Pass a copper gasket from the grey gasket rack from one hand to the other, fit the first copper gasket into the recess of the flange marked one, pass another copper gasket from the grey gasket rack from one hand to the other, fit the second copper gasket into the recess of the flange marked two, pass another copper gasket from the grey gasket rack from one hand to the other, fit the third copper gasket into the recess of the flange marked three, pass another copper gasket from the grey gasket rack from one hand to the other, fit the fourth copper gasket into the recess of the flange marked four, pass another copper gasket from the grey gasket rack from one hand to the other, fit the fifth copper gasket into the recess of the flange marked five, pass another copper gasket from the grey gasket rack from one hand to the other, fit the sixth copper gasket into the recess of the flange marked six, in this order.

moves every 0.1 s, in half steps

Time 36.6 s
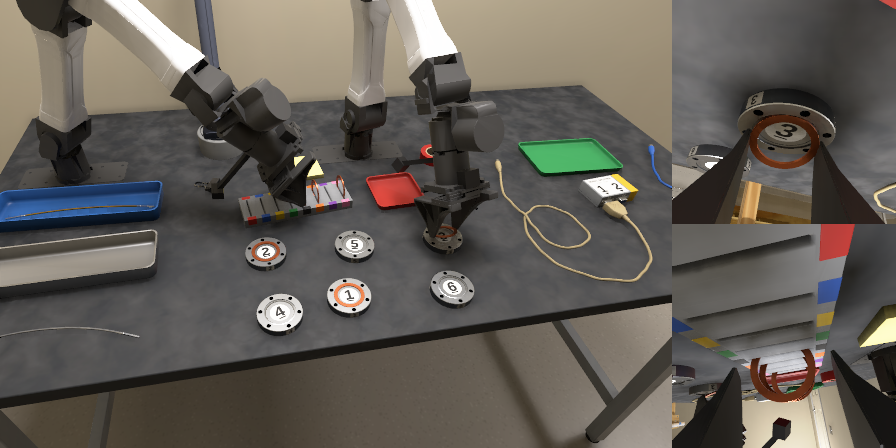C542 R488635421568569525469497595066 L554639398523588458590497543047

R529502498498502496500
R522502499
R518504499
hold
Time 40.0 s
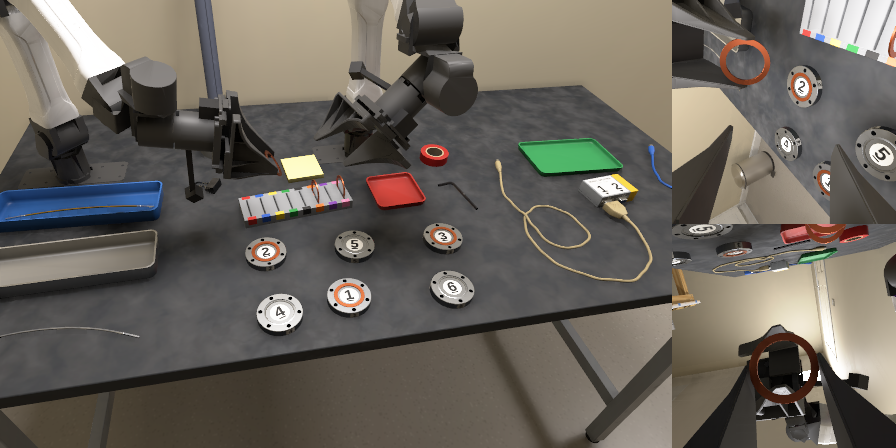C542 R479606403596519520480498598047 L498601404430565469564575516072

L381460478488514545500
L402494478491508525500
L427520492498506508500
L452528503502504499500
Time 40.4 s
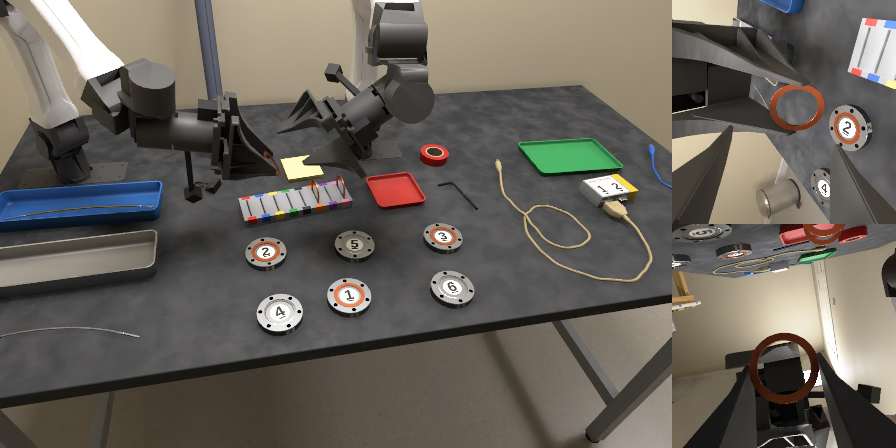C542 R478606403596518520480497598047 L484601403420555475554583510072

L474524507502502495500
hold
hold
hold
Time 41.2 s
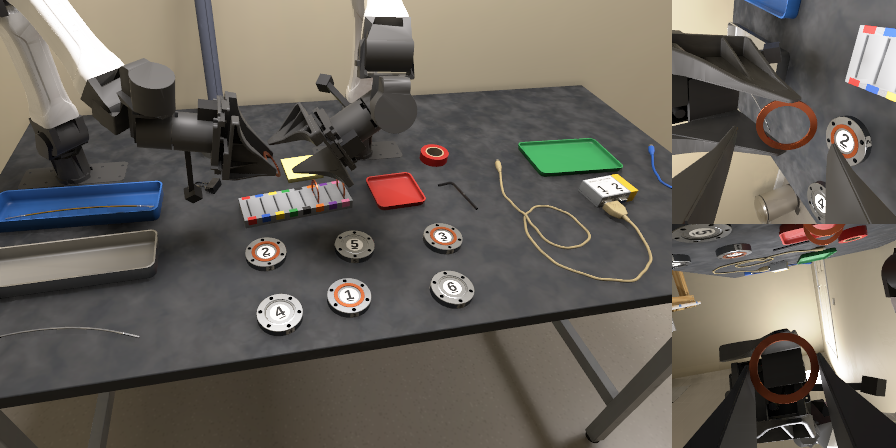C542 R478606403596518521480497598047 L480606403420554475554584511066

L471526484500500509500
L476522486500498504500
L481516494
L485516501505500502500
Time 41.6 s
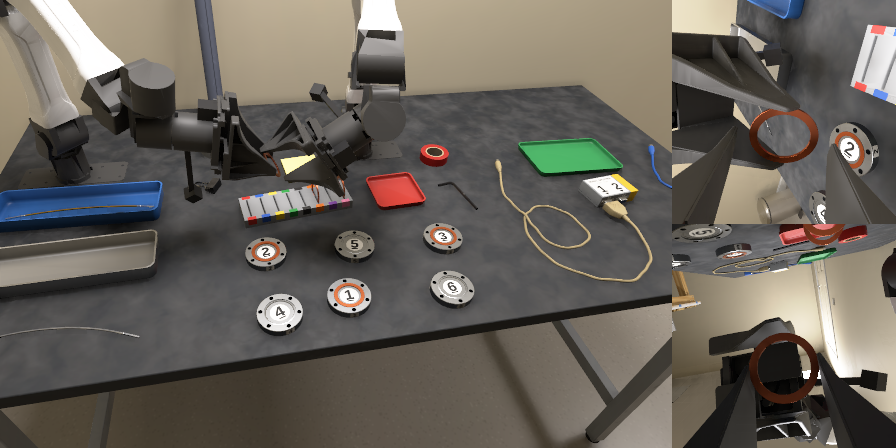C542 R478606403596518521480497598047 L477609402419552475552585510066

hold
hold
hold
L496510502
L496508502504500500480
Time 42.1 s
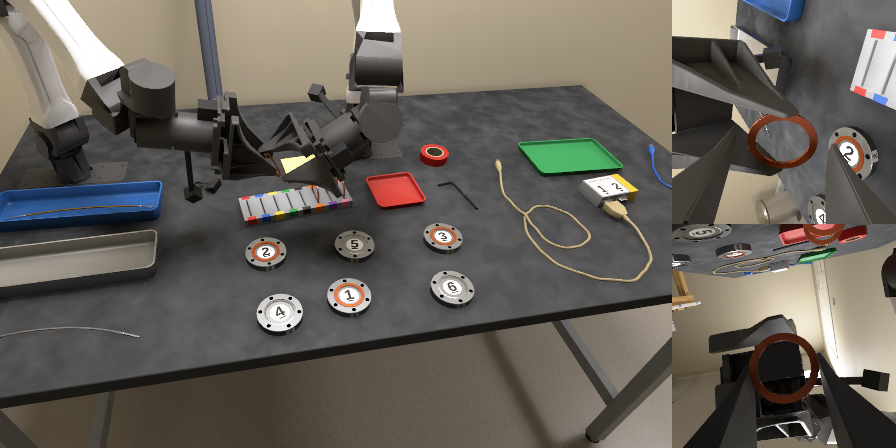C542 R478606403596518521480497598047 L477609402418552476551585511066

hold
hold
L498510501504500498497
hold
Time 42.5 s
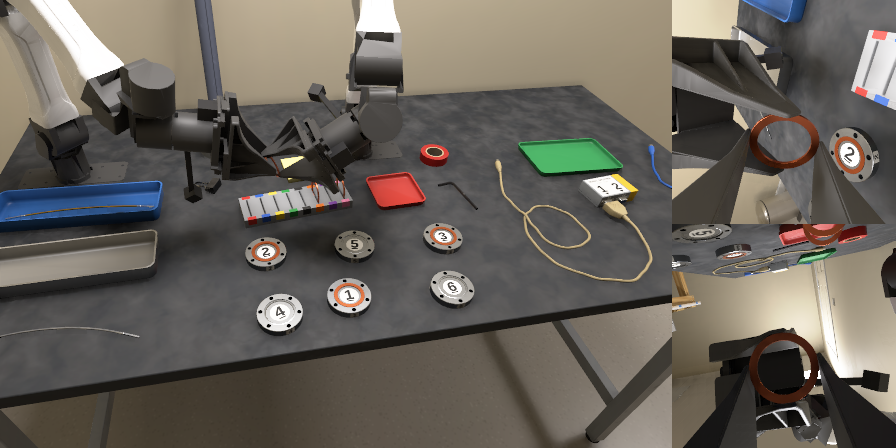C542 R478606403596518521480497598047 L476609402418552476551585511047

hold
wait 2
R496482505499498494513
hold
hold
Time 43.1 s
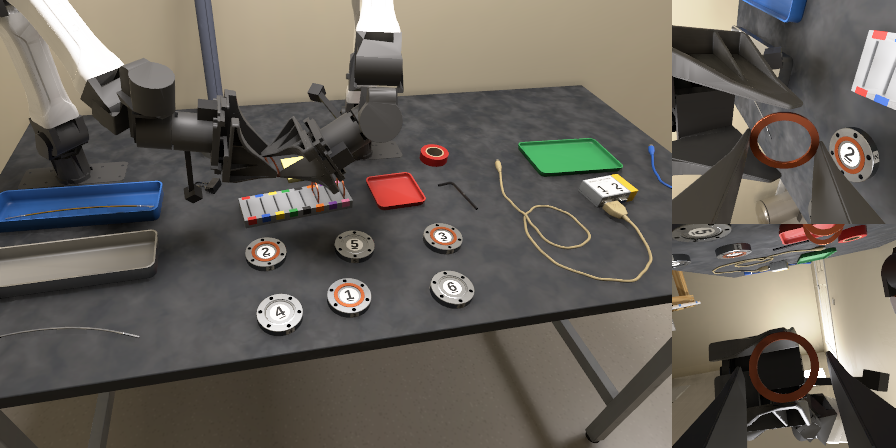C542 R478606403596518521480497598060 L476609402418552476551585511047

hold
R497486504500500496512 L509502509503502496500
R497492504501500497500 L532486521502504495500
R495504503501500502500 L559494504496508475500
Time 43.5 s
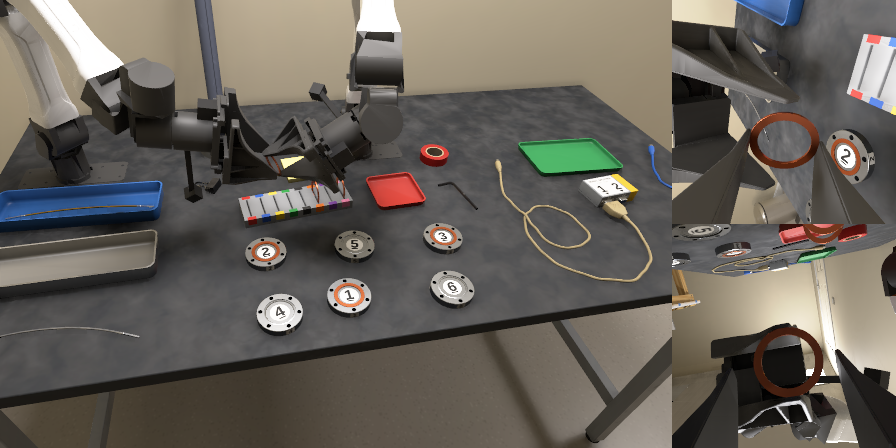C542 R478606403596518521479497598072 L478609404419553477552585512047

R488520502501502511500 L582518458486510444500
R476546506499504528500 L584544402475510420500
R462576518495504553500 L570568355467510406500
R452596533489500576500 L554576339464510404500
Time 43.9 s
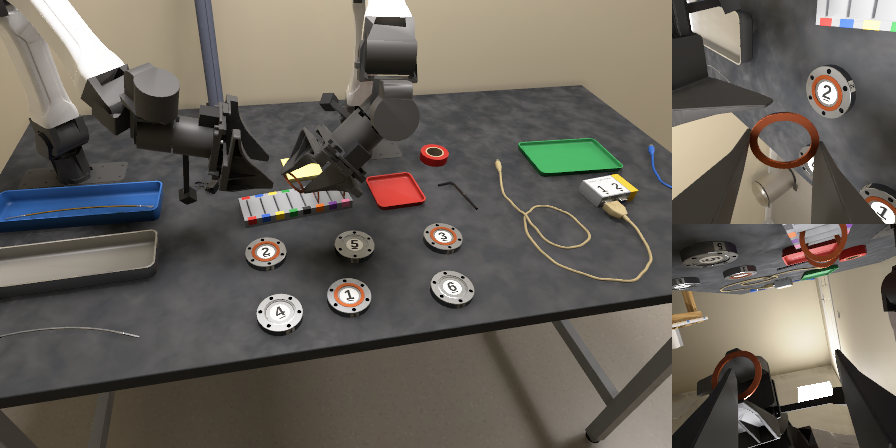C542 R476613404594529520481494598072 L487612390436572472574567501047

R445600550482494596500 L537570341465514405500
R464582560476486595500 L530554341461516407500
R497566561472484583500 L527542340460516410500
R529564555477484562500 L520538339461514414500
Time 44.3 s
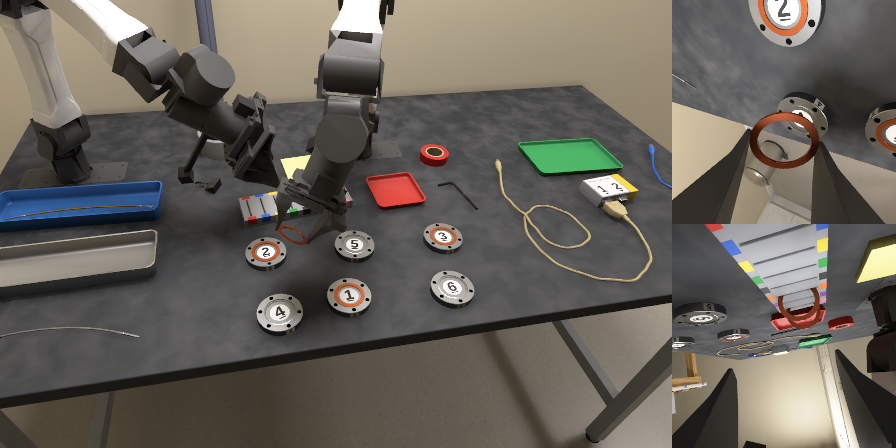C542 R478618414577560522475497597072 L487619368464586463593532484047

R554558546483488536500 L508538339457514421500
R563548532490492515500 L496552361462514434500
R556538520496496505500 L484570404472514452500
R544524510499498498500 L480580447485512467500
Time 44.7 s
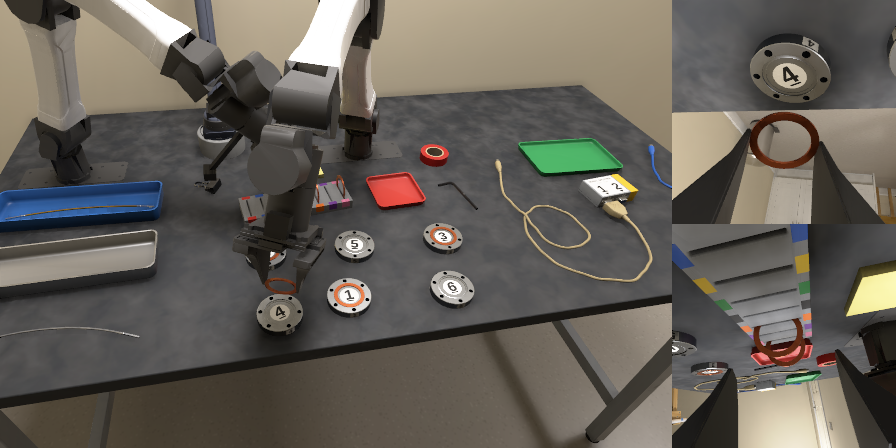C542 R485625420568569524470497595072 L485625352484586452597504476047

R537508501 L483574482493510479500
L488566504501508488500
L494558519507506492500
L498546517509504495500
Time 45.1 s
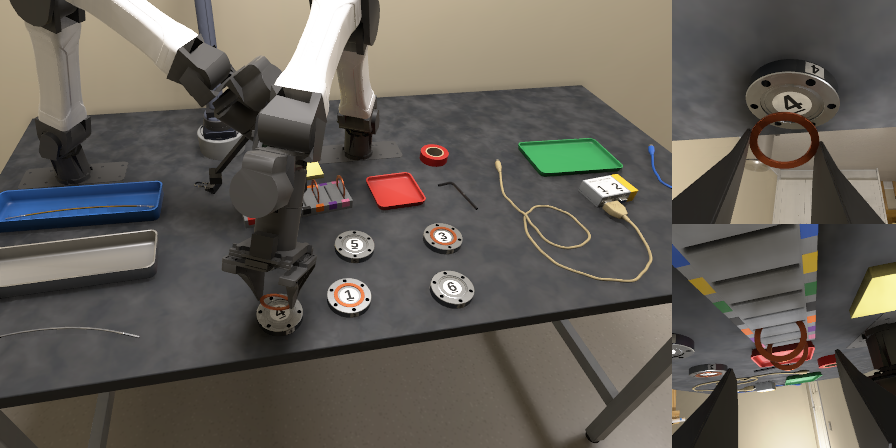C542 R488627421569568524469497595072 L483634352489587452596497472047

L498534513
hold
L497524506
hold
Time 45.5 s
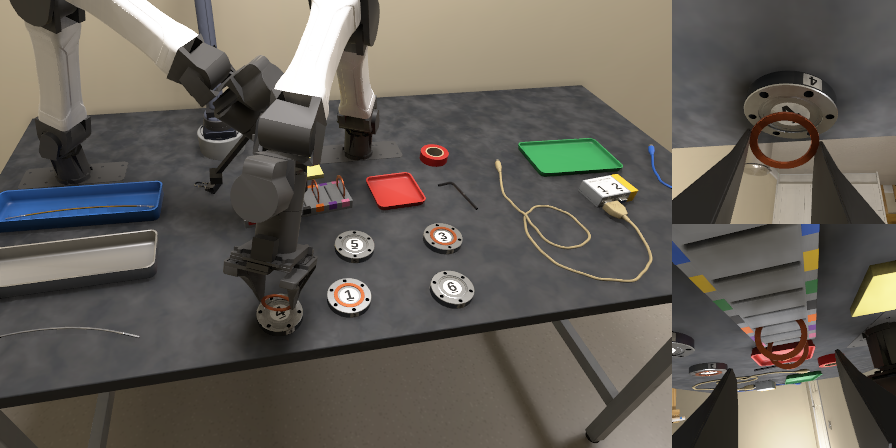C542 R488626421569568524469498595072 L483635352489587453596497472047

R520500498500502496494 L499524503503498496500
R528504501 L501528502502488499500
R541516505499504494500 L503534501502484499500
R555536509499504494500 L502540504
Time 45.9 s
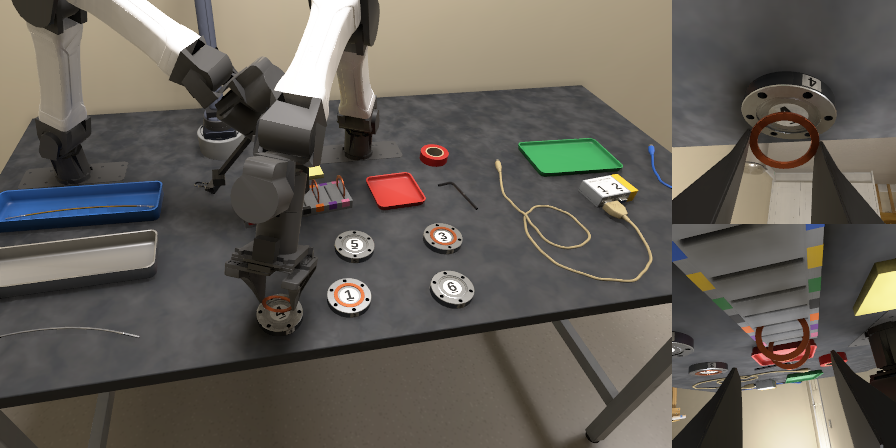C542 R490627421570568524469498595066 L483636352490587452597497475047

R559546513 L502542512506492499500
R552544513 L504542525512496496500
R541534509500502496500 L505538529516498496500
R532518505500502496500 L505534529516498496500
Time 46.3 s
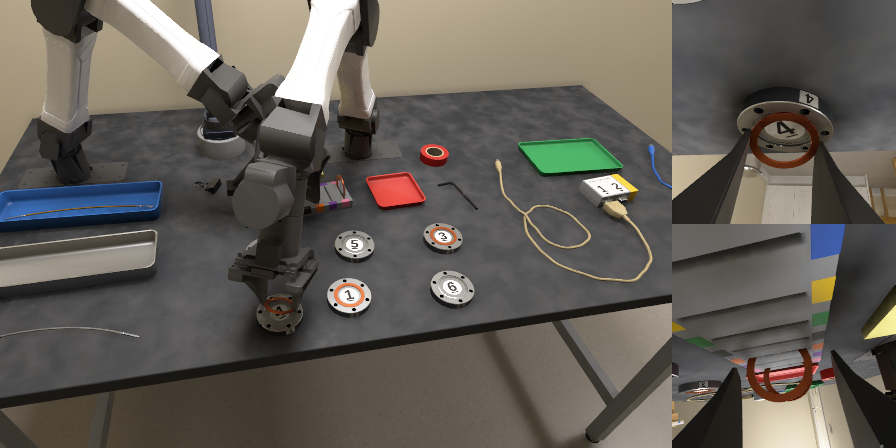C542 R494635423569568525469497595066 L484638353492588453597497477047

R528508501 L505532529
R525504500500502496500 L504532528
R521504500
R516504500499502498500
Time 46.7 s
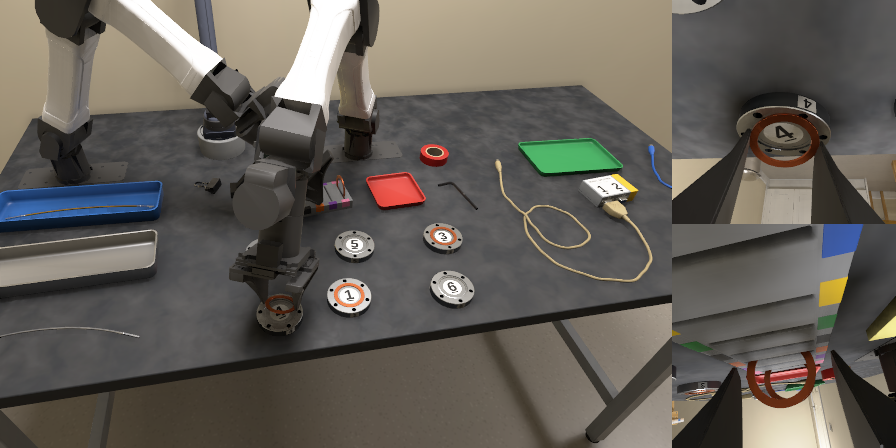C542 R495636424570568525469497595066 L484638354492589454597497477047

hold
hold
L499498510504498500500
L496476502500498500500
L497480495501498502500
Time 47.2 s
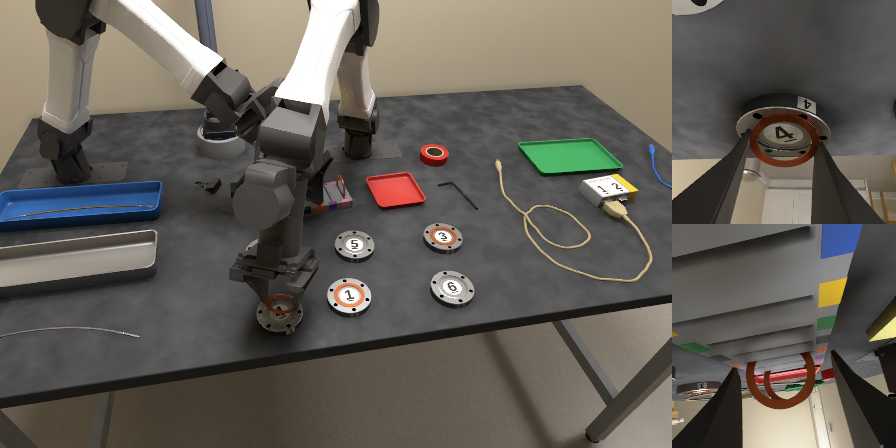C542 R495636424569568525469497595066 L484638355492589455597497477047

L497490490504498503500
L496494480
L496502480
hold
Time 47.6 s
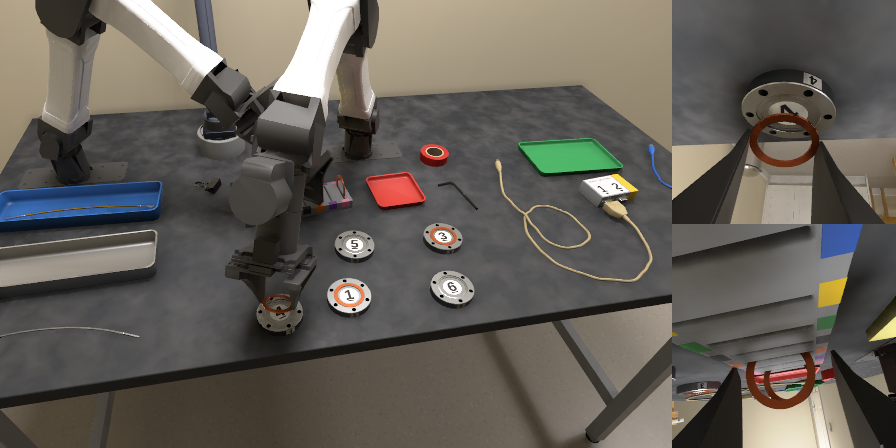C542 R495636424569568525469497595066 L484635352491588453597497477047

hold
hold
hold
R513502500499502498479 L502518499503494501500
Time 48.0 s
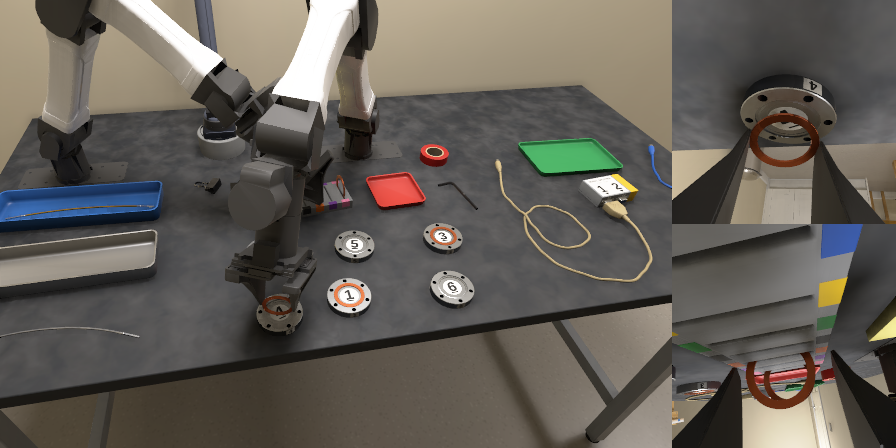C542 R495636424569568525469497595065 L484636352492589455597497477047

L505528502502490499500
L505536502
R513502500499502498497 L506540506504492498500
L507542517511496499500
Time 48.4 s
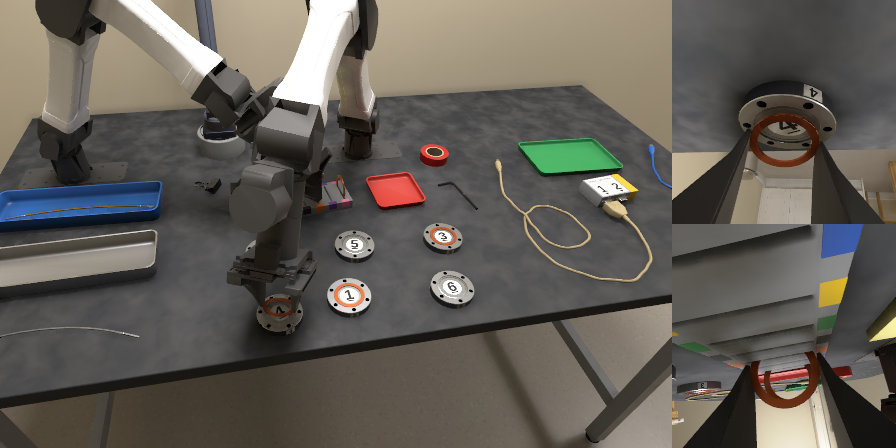C542 R495636424570568524469498595047 L484637352493589454598498479047

L505538527515498499500
L505534529516498500500
L505532531518498499500
hold
L507530530515498499500
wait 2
L505530529
L503532526513500500500
L502532520512500501500
L500534513509500500500
L500536513
L501538515
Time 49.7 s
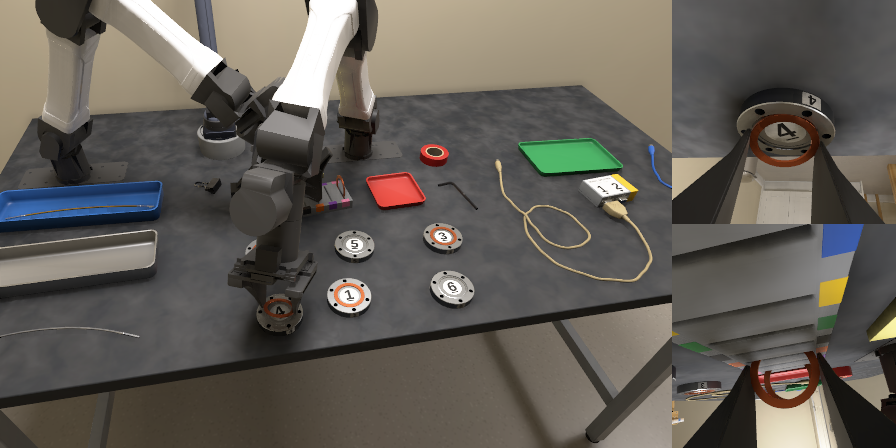C542 R496636424570568524469498595047 L484639353493589455598498479047

hold
L501538515
hold
hold
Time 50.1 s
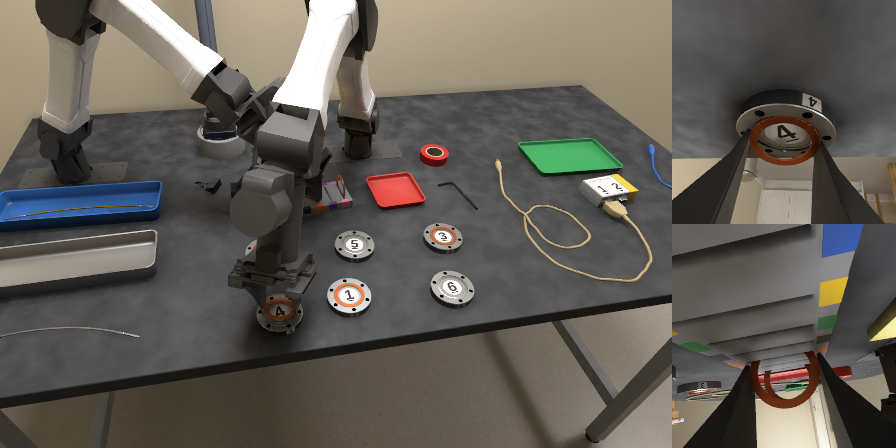C542 R496636424570568524469498595047 L484639353492589455598498479047

L500526509507500501503
L498516505504500500507
L499514503
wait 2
R507478501 L499510503
R503454501 L499508503
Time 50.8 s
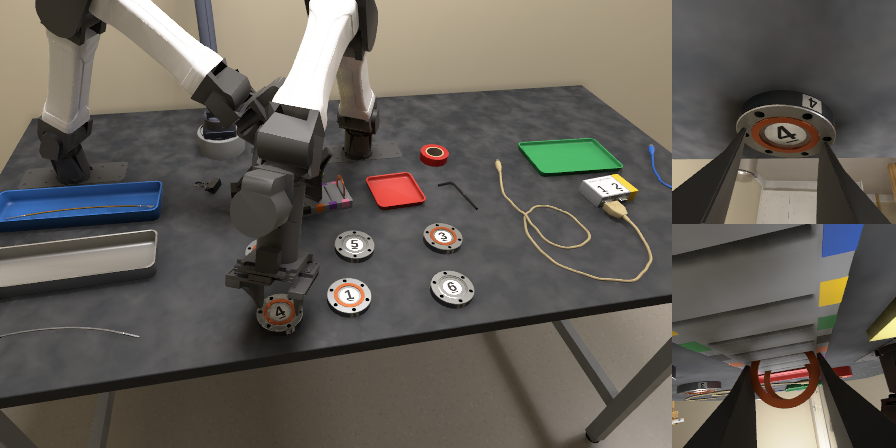C542 R496636424570568524469498595047 L484639353492589455598498479054

R506424503503500494500 L501510506
R510392501506498485500 L501506515509500500500
R510354493510494460500 L496478527514500504500
R505324479515492435500 L490444544520500512500
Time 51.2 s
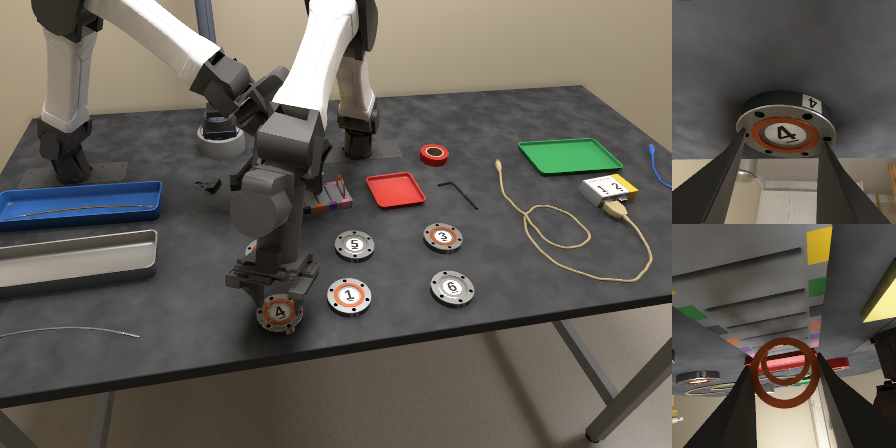C542 R496629423571566525469497595047 L484639353492589456598498479054

R476318460517492418500 L472406565524498532500
R445338444517494414500 L453372582524494557518
R418372437517496422500 L448356605525488580500
R407402441516496432500 L454352625527484592500
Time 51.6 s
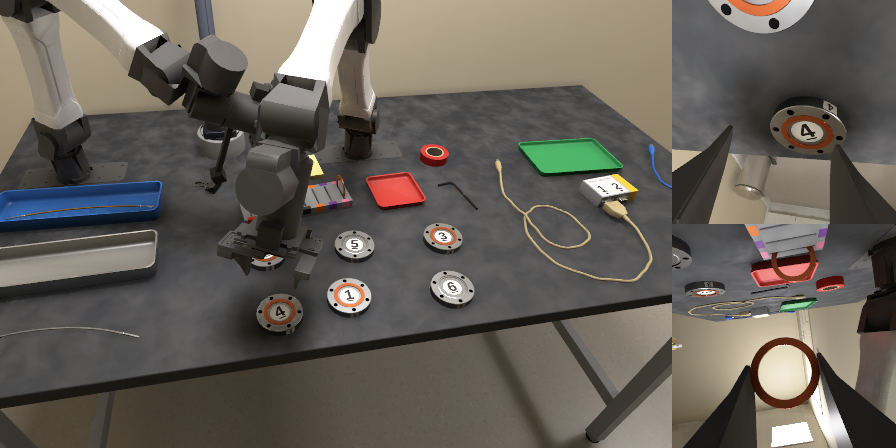C542 R490610415587540527470501595047 L481631360482592465597511479072

R410426447514500447500 L464368644532484597500
R418446453512504459500 L472388663540486594500
R436470462510506476500 L477398663544488594500
R450490470508508489500 L481394658541488594500
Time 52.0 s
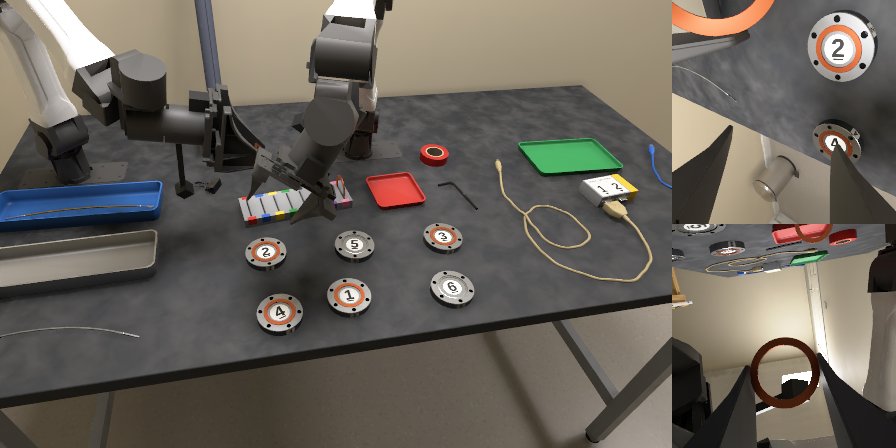C542 R475604405595519524476500597047 L479612378449581471586551490072

R468498483506506494500 L488394638534484588500
L489402615524482578500
R488494504 L478436578512482560500
R494488506 L464476542504486537500
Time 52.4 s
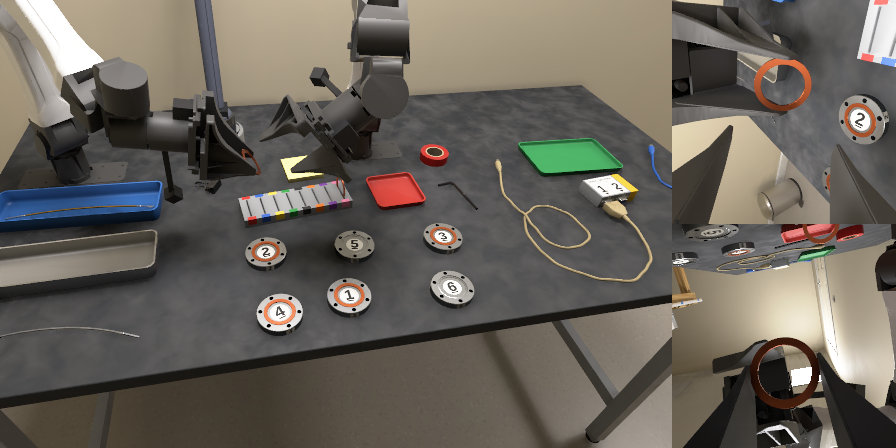C542 R471605401596517520480497598047 L480600398423559475559580508072

L463518520504492516500
L472544506507496501500
L480540502507500496500
L490530499
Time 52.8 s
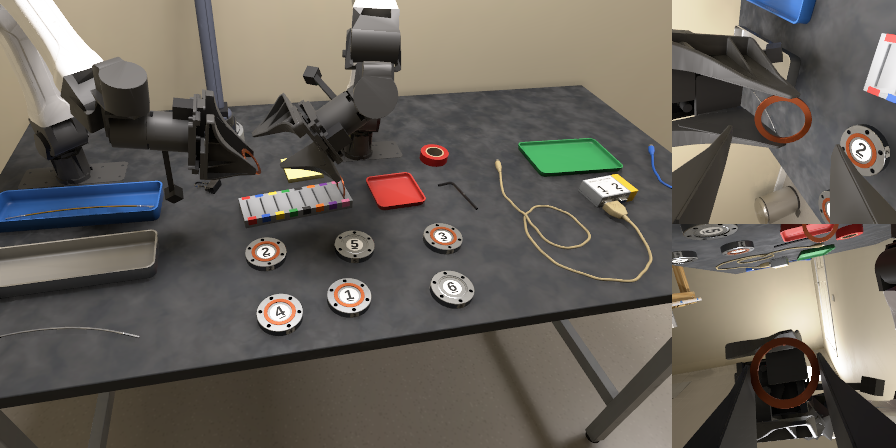C542 R471605401596517520480497598047 L475603403420555476554583512072

L497522495504498495500
hold
L496516497505498497494
L488516495504498500500
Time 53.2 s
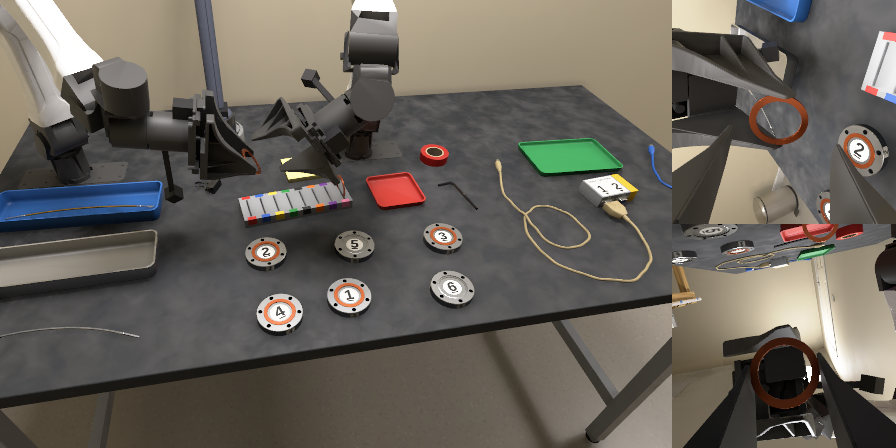C542 R471605401596517520480497598047 L475604402421556475555583512068

L479516491
L470520487503498501500
L468524483503496501500
L471526484
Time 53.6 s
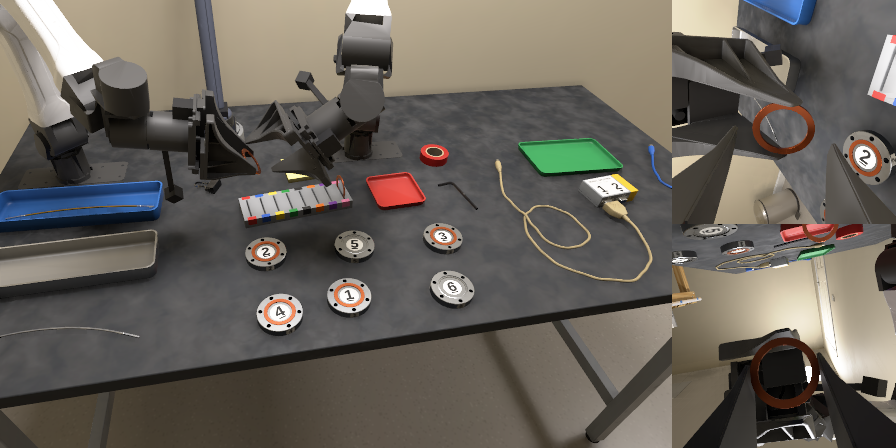C542 R471605401596517520480497598047 L472604401420555476554583512066

L477526487502496499500
L483522493504498498500
L487520498
hold
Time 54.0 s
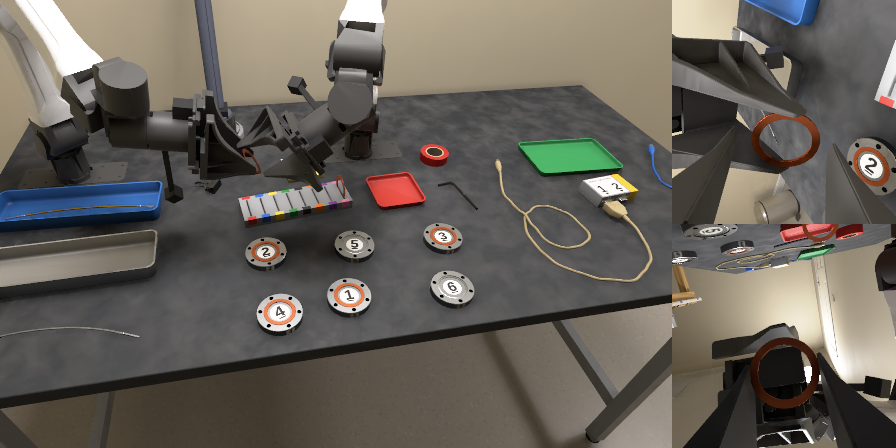C542 R471605401596517520480497598047 L469606400420555476554583512066

hold
hold
hold
L498516501505498497480
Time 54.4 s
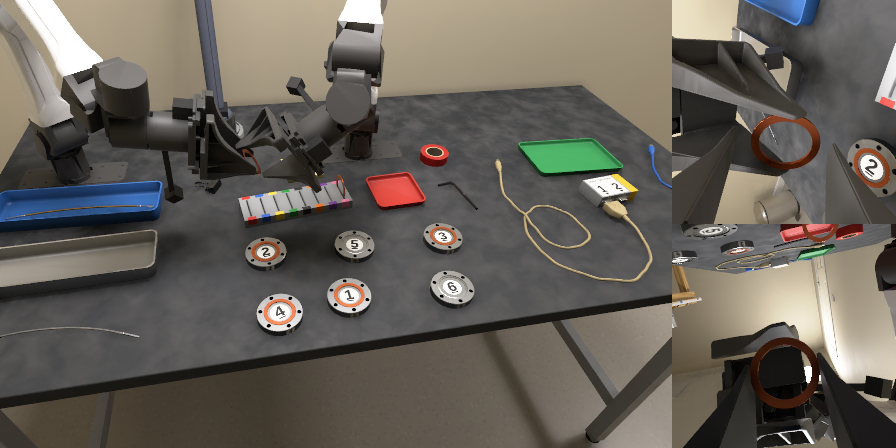C542 R471605401596517520480497598047 L469606400420555476554583512066

hold
hold
L496514502504500500497
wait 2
L496514502504500500496
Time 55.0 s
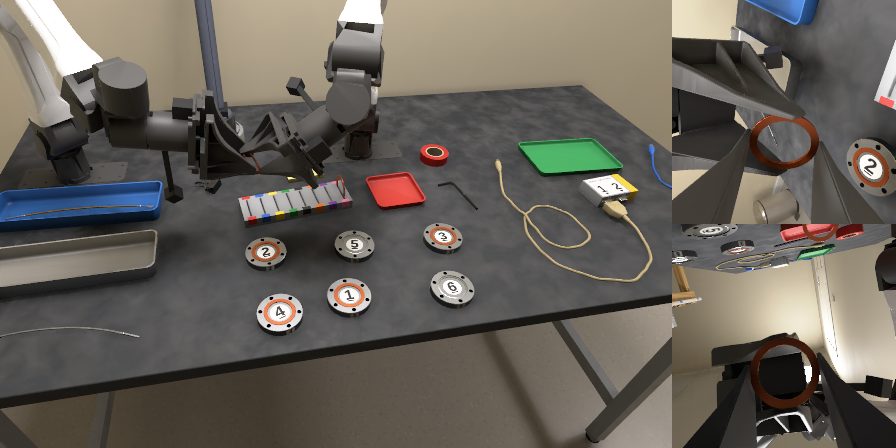C542 R471605401596517520480497598047 L469606400421556476554583512047

L496514502504500500508
hold
hold
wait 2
R496488505500498496513
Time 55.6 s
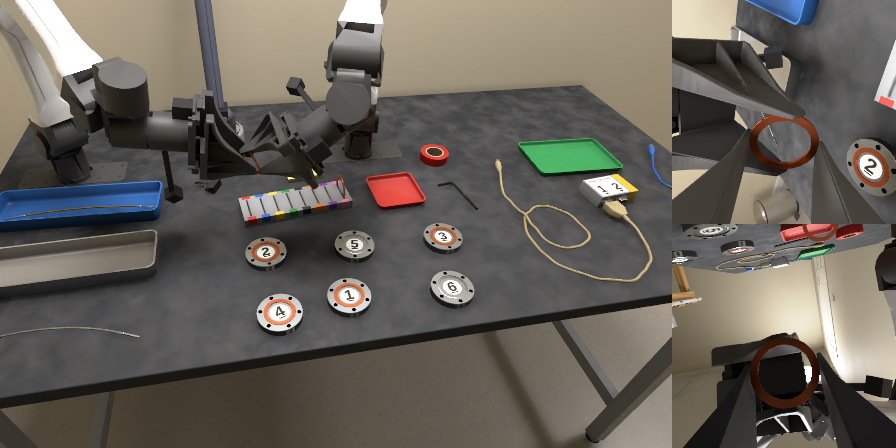C542 R471605401596517520480497598047 L469606400421555476554583512047

hold
hold
hold
R496490505499498498512 L510502515504504498500
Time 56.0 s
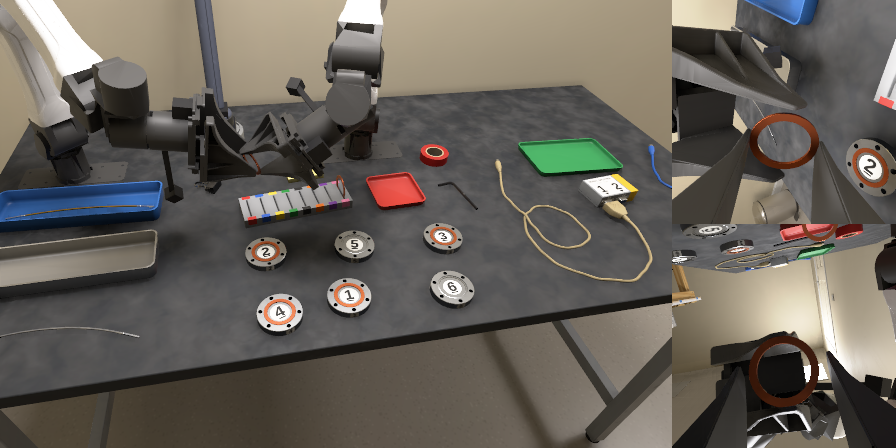C542 R471605401596517520480497598071 L469606400421556476554583512047

R496492502 L536482537500510496500
R496500500500502500500 L572486550494522481500
R492512498501504506500 L614504547482538458500
R493538499501508522500 L637522522465548439500
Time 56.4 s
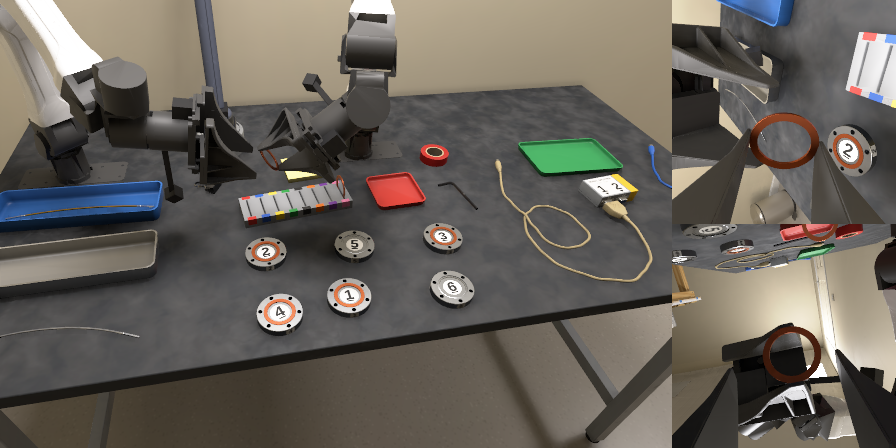C542 R471605401596517520480497598072 L478606403425562478562578506047

R497574504499512544500 L644548488455552424500
R507598521494510565500 L642572460451550417500
R522602545487504577500 L638576437448546417500
R534596563483496582500 L636564424442544418500
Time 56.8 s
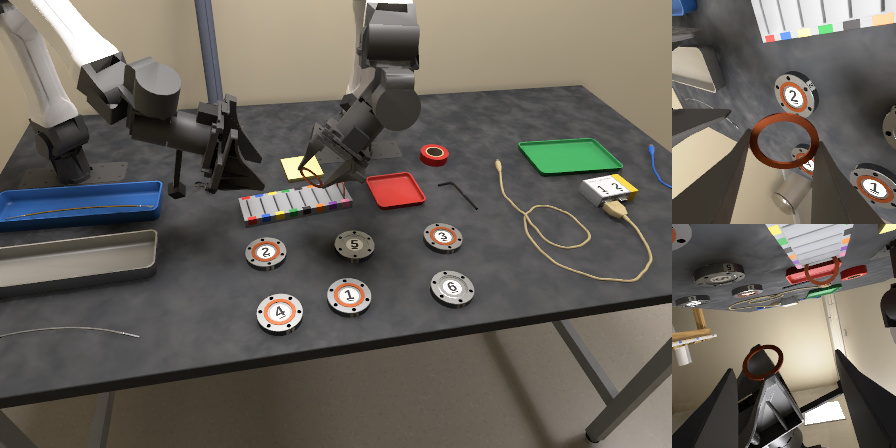C542 R475614406590539519482495598072 L496614398444579476582552477047

R542584573480492581500 L632550420437542418500
R555570573480488572500 L625542416437540421500
R575558571481486558500 L615542415439534424500
R585552561483486541500 L591550433449528435500
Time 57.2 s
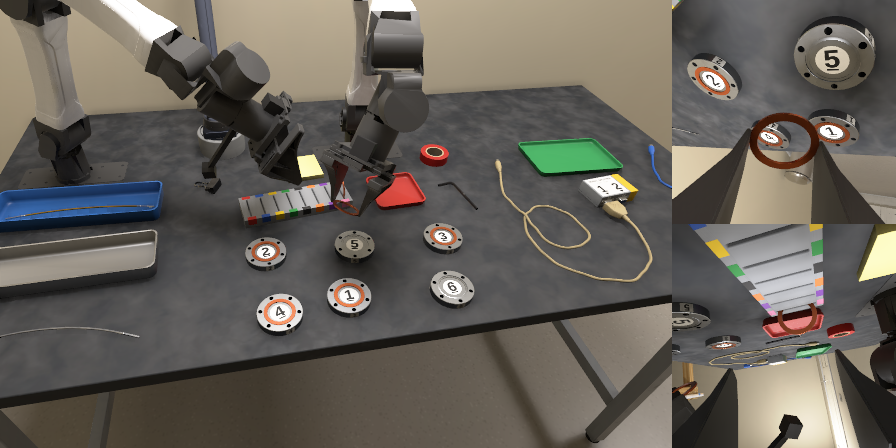C542 R486619417576561522475496597072 L509620389463585464587519455047

R586552549487488523500 L557554453460520451500
R571550534493492513500 L526558477473516467500
R548546522495494507500 L504564500488512482500
R531534511498496505500 L491558514499510489500
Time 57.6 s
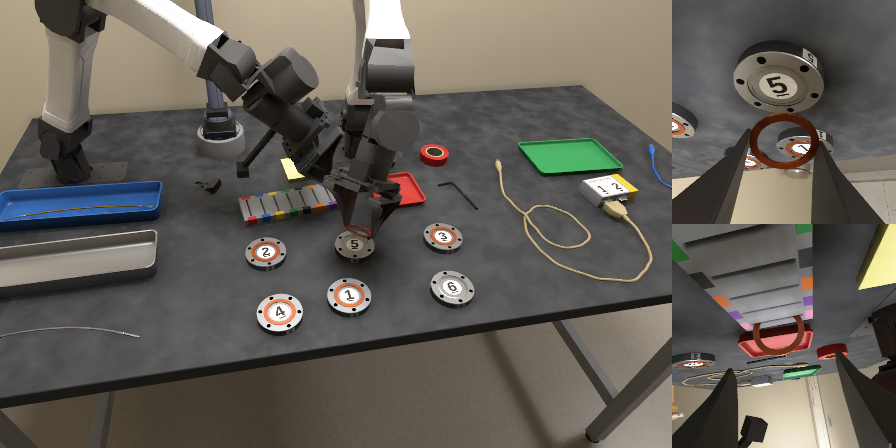C542 R499626425570568524469498595072 L514632388475587458584498446047

L489546522504508495500
R512508498 L492530518505504497500
L495520512504504498500
hold
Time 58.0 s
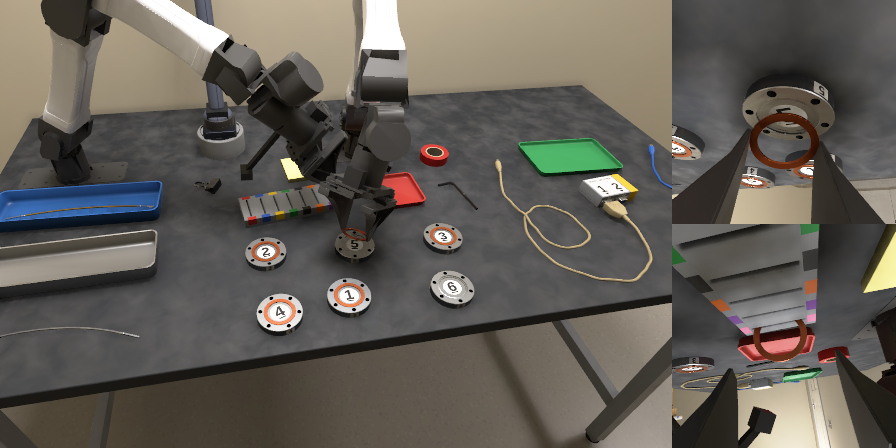C542 R501626425569568525469498595072 L513636391475588460584499445047

L497510504
hold
R513508500497500499494 L496514502500506500500
R523510501498502496500 L493522499500510500500
R537522505499504494500 L492528498500512500500
